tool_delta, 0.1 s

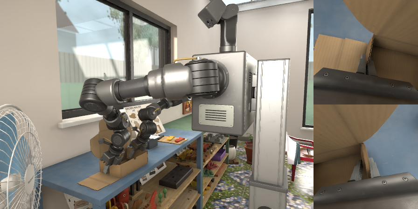R -148 414 1195, -47 83 31, 54 -1 84, 21. L -256 428 1010, -41 88 25, 52 0 85, 3. Base. Camera 447, 0 10 100, 100 1 0

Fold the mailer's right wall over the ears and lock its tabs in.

R488501523501506498496 L493500511500500500502 B500500500
